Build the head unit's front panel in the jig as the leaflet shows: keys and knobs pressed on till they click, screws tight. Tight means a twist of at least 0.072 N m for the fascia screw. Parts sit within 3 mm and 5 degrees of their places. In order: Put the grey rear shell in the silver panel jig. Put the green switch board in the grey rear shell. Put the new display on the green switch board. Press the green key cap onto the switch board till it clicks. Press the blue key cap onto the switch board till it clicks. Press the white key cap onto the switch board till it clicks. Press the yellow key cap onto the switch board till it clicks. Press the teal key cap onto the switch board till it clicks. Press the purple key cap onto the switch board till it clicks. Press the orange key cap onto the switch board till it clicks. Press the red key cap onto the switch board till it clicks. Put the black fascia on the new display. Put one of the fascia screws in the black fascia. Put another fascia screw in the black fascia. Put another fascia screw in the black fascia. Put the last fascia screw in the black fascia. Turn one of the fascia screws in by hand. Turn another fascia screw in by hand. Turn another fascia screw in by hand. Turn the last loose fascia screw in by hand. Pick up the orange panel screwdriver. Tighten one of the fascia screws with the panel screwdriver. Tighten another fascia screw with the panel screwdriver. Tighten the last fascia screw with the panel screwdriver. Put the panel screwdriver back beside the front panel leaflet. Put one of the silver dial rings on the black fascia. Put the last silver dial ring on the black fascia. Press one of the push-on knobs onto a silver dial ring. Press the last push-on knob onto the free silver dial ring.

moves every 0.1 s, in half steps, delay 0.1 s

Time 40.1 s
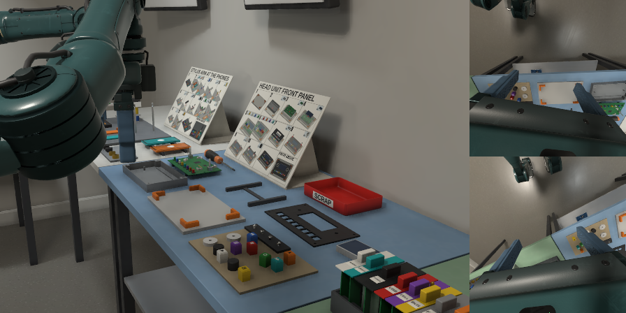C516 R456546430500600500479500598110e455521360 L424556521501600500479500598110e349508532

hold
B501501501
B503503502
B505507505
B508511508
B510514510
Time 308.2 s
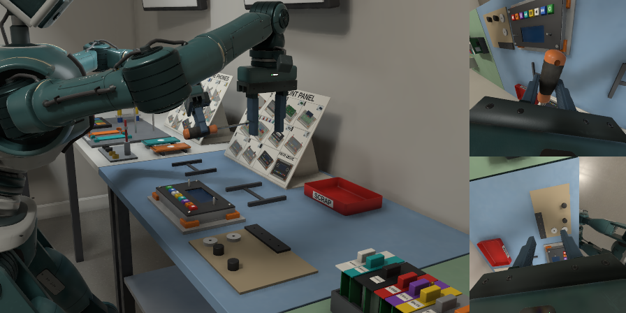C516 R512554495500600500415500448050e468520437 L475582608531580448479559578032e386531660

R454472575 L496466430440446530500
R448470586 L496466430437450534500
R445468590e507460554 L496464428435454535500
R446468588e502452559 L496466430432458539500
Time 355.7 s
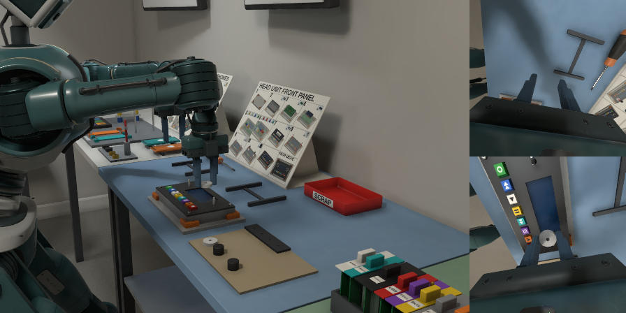C516 R476603558500600500588499547032e479529482 L449594637500600501586499550043e378547661

R457502592
R460504586
R467506569
R480508541
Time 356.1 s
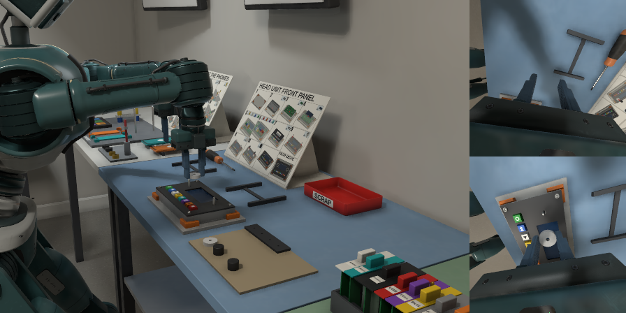C516 R467604577500600500588500547032e474532502 L449594637501600501586499550043e378547661

R493508519
R499506506
hold
R500500500
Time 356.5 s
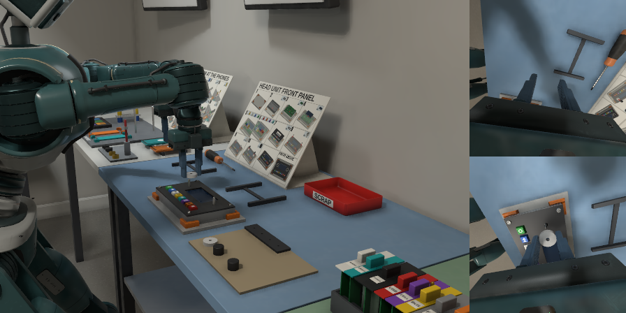C516 R466605581500600501588499547032e472533507 L449594637501600501586499550043e378547661

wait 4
R497502506
R494504511
R491506515
R491510515
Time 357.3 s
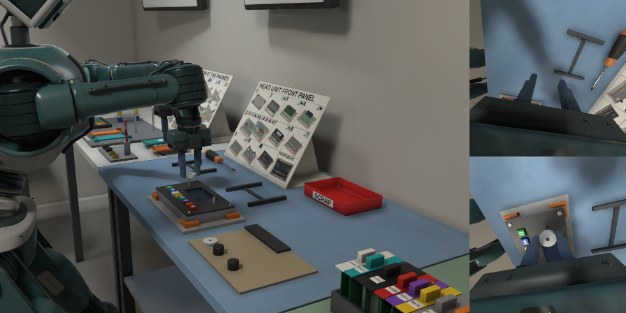C516 R465605583500600501588499547032e471534509 L449594637501600501586499550043e378547661

R494514509
R497518504
R500524500
R500526500
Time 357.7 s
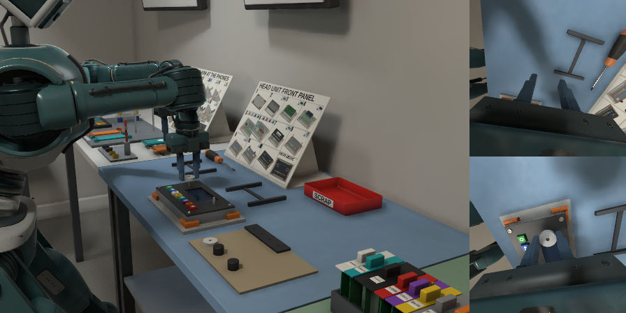C516 R464609585500600501588499547032e470535511 L449594637501600501586499550043e378547661

R500522500
R500514500
R500508500
hold
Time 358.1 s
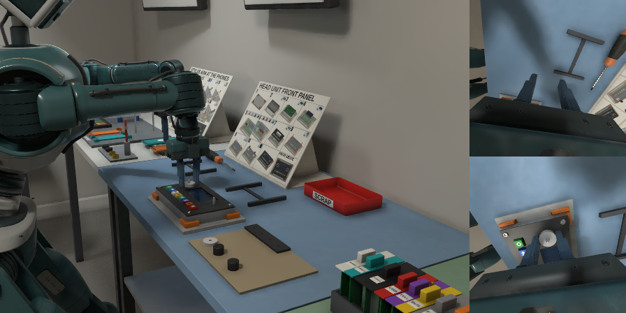C516 R464613585500600501588499547032e470538511 L449594637501600501586499550043e378547661

hold
R500500500498500500514
R500500500498500500508
hold
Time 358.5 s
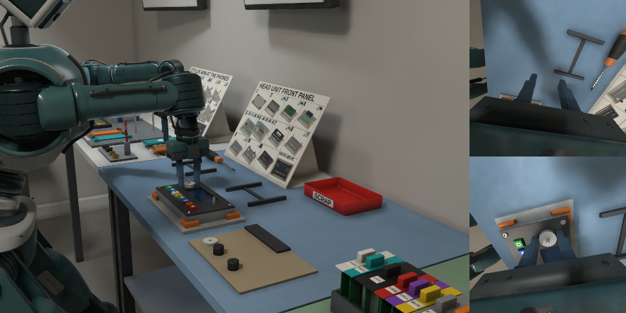C516 R464613585501600500588499547041e470538512 L449594637501600501586499550043e378547661

hold
R500498500
R500488500
R500476498502500500518
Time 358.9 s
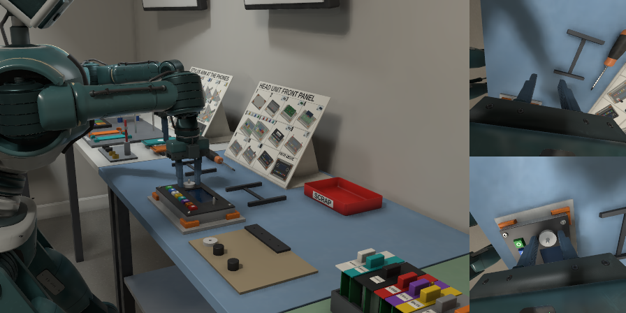C516 R464613585501600500588499547040e469538512 L449594637501600501586499550043e378547661

R502460490
R506450477
R515462448
R521484418
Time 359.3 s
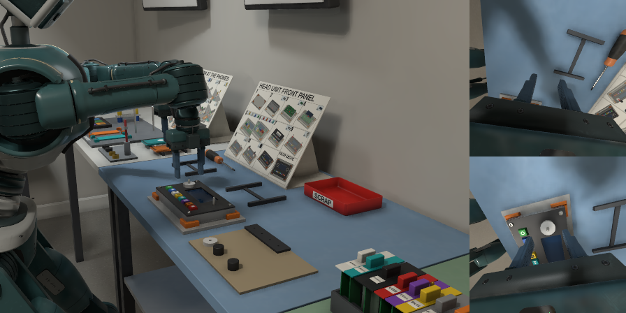C516 R465604581501600501588499547058e471533508 L449594637501600501586499550043e378547661

R525496403
R526498397
R524500397e517480402
R524500399
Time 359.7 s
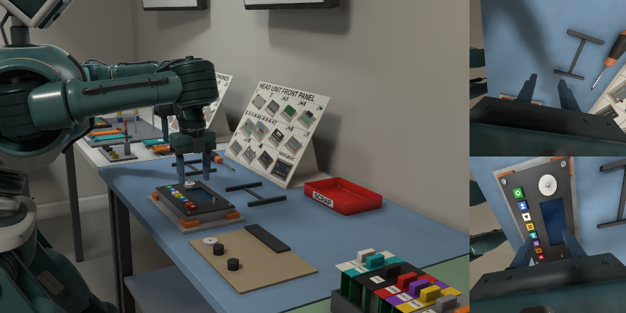C516 R470603560501600501588499547058e477530489 L449594637501600501586499550043e378547661

R526500397
R527500395
R526502397
R526502399
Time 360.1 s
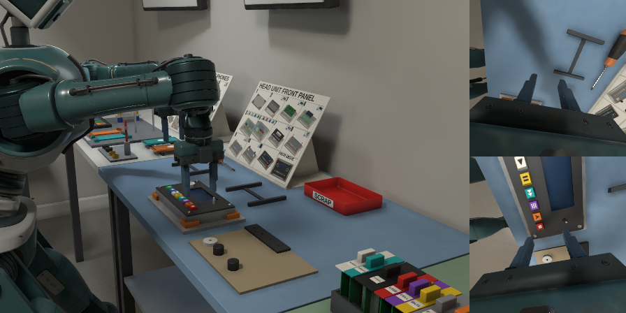C516 R476603538501600501588499547058e478527467 L449594637501600501586499550043e378547661

R526500399
R524502399e471496410
R521512416e474502430
R517524440
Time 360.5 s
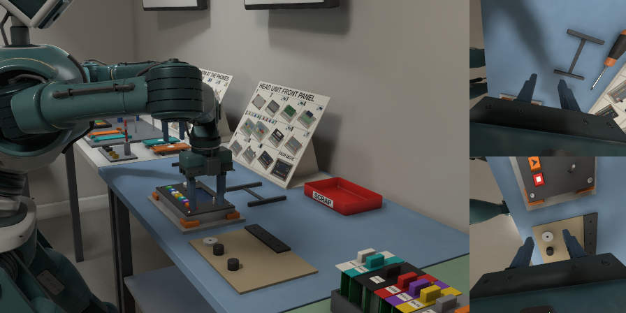C516 R481603516501600501588499547058e474527446 L449594637501600501586499550043e378547661

R508542467
R502552486
R500544498
R500528502
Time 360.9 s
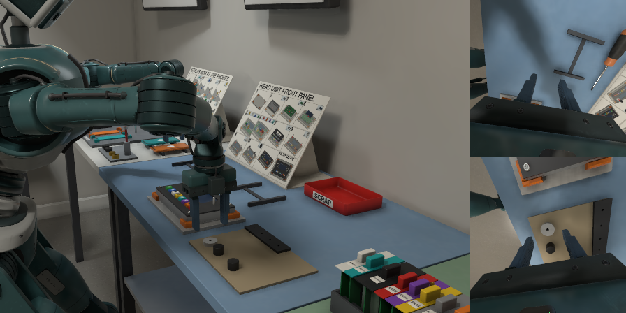C516 R483612510501600501588499547058e471531439 L449594637501600501586499550043e378547661

R500514502
hold
R500502500
hold
hold
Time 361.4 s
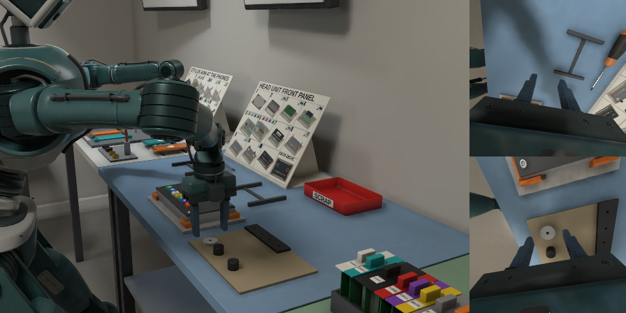C516 R483615510501600501588499547058e472533440 L449594637501600501586499550043e378547661

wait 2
R500504500500500500484
R500510500
R500522500
R500528500
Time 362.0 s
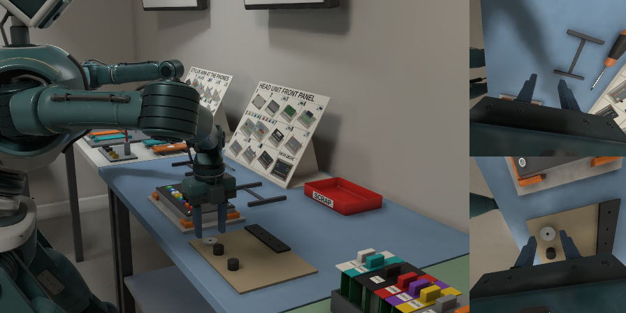C516 R483617510501600501588499547042e472534440 L449594637501600501586499550043e378547661

R500526500
R500518500
R500508500
R500502500
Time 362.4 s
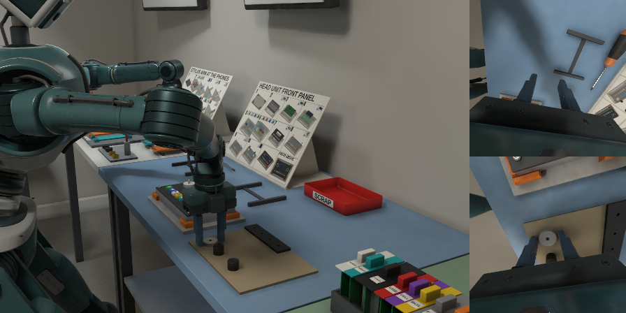C516 R483621510501600501588499547042e473536441 L449594637501600501586499550043e378547661

R500500500498500500460
R500500500498500500460
R500500500500500500462
hold
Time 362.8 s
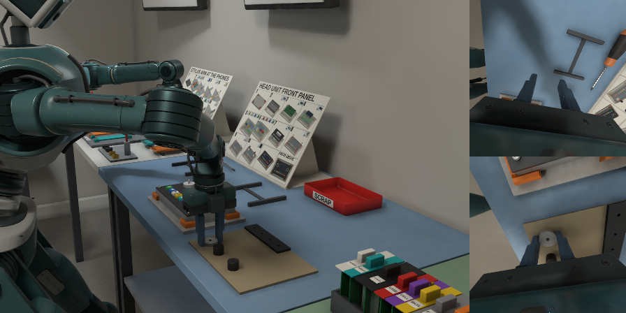C516 R483621511501600500588499547032e473536442 L449594637501600501586499550043e378547661

R500498500
R500486500
R500470500
R500450500
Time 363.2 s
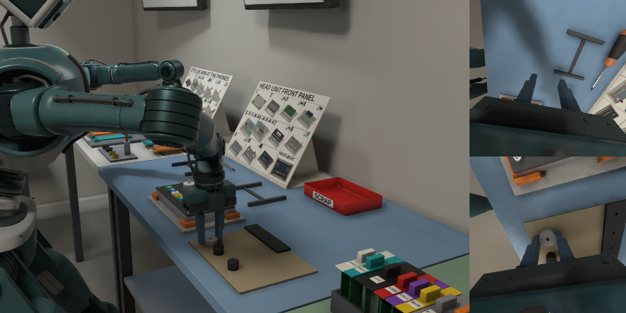C516 R483619510501600500588499547032e473536441 L449594637501600501586499550043e378547661

R499434504e494466491
R502432513e497462504
R501442527
R504464556
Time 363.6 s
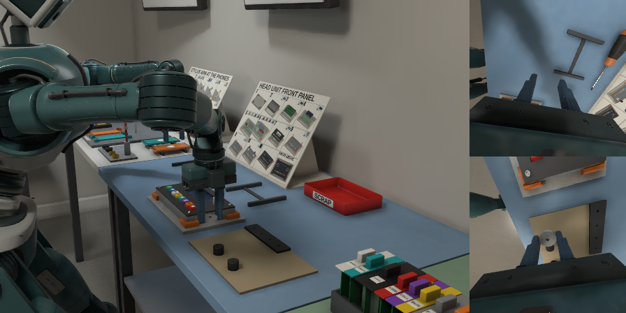C516 R483606512501600501588499547032e471529440 L449594637501600501586499550043e378547661

R506484580
R506496594
R505500596
R505504596e516500592
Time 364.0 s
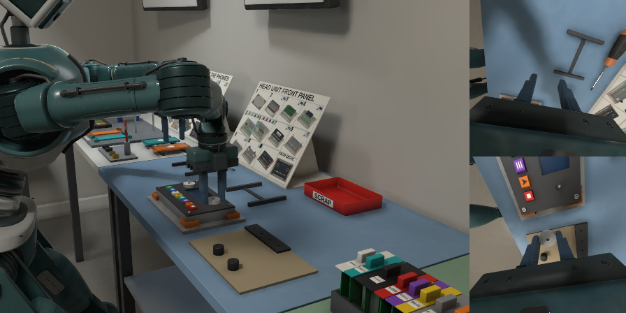C516 R484603529501600500588500547032e476528454 L449594637501600501586499550043e378547661

R505506586e510504581
R504508558e505508554
R503510529
R503508509
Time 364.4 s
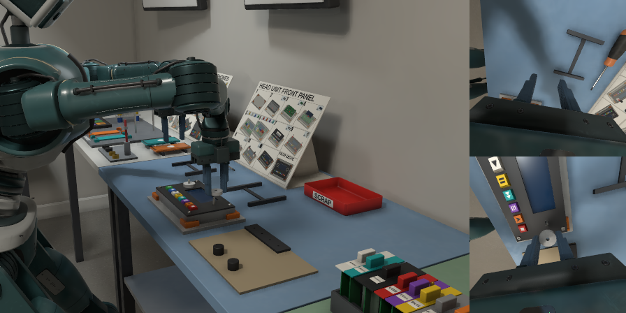C516 R485604545500600500588500547032e479529471 L449594637501600501586499550043e378547661

R499502504502500500500
hold
R500500500
hold
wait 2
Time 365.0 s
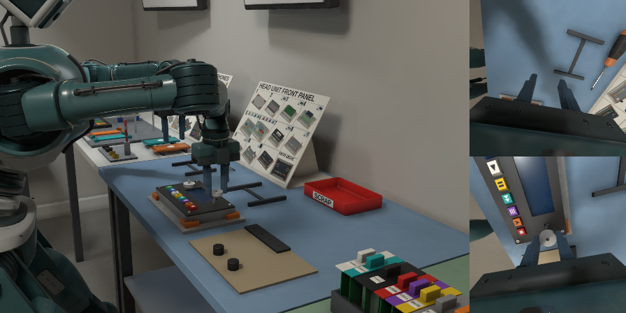C516 R485605546500600501588499547032e479530472 L449594637501600501586499550043e378547661

R497502506
R494504511
R493506515
R494510513
R496516509
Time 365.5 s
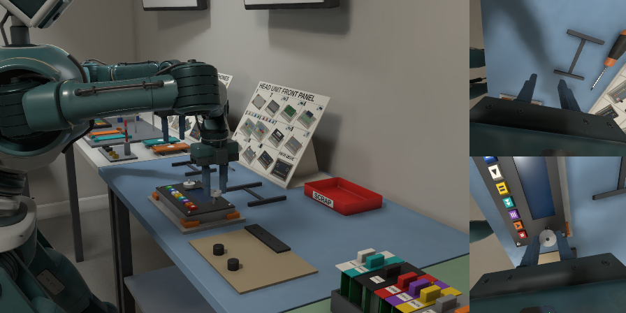C516 R484606548500600501588499547032e479530474 L449594637501600501586499550043e378547661

R497520504
R500522500
R500524500
R500522500498500498500
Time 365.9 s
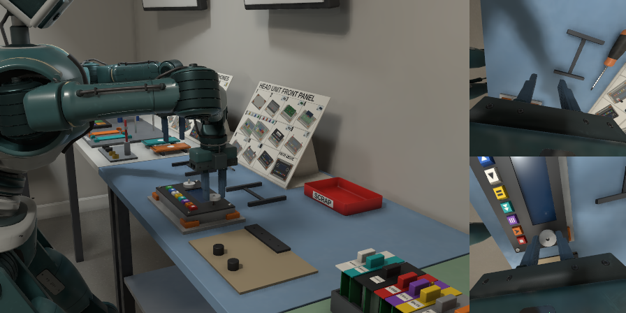C516 R483610549500600501588499547032e479532476 L449594637501600501586499550043e378547661

R500516498
hold
R500502500
hold
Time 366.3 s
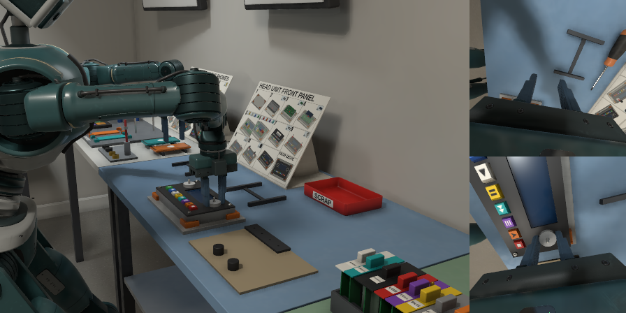C516 R483613549501600500588499547032e479534477 L449594637501600501586499550043e378547661

hold
R500500500500500500514
R500500500500500500508
hold
hold
